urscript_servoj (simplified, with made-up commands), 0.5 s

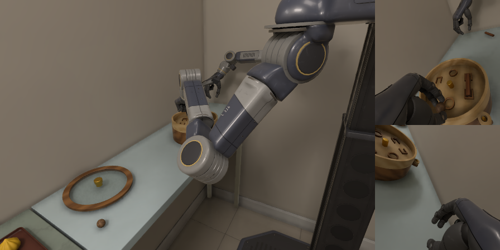R joints 69 78 -88 69 105 -60 -49, 545 -379 113, 0 0 -100, 74 67 0, 28, tips 15 25 125, 24 68 125, 6 69 125, -10 40 66, -21 39 60. L joints 44 46 -75 110 50 -68 14, 454 24 135, -1 -22 -98, -76 63 -13, 15, tips 15 -30 125, 24 -60 126, 6 -60 125, -10 -42 57, -22 -41 52. Torso joints 626. Base. Camera 30 731 448, 50 -78 -39, -85 -52 -5
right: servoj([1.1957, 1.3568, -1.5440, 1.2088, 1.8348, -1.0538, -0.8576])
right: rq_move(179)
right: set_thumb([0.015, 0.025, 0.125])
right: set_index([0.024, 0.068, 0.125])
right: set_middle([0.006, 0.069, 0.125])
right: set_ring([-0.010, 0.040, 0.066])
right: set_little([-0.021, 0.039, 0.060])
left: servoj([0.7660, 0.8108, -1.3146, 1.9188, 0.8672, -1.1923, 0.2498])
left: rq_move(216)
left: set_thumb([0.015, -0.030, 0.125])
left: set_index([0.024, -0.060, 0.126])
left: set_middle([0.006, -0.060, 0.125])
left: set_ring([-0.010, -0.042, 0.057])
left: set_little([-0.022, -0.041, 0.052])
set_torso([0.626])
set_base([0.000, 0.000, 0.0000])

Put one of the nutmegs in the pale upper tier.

right: servoj([1.1938, 1.3564, -1.5411, 1.2029, 1.8396, -1.0616, -0.8702])
right: set_middle([0.006, 0.068, 0.125])
left: servoj([0.2973, 0.9506, -1.2078, 1.6039, 0.7640, -1.0939, 0.4516])
left: rq_move(255)
left: set_thumb([0.016, -0.039, 0.122])
left: set_index([0.023, -0.054, 0.124])
left: set_middle([0.006, -0.057, 0.124])
left: set_ring([-0.010, -0.041, 0.058])
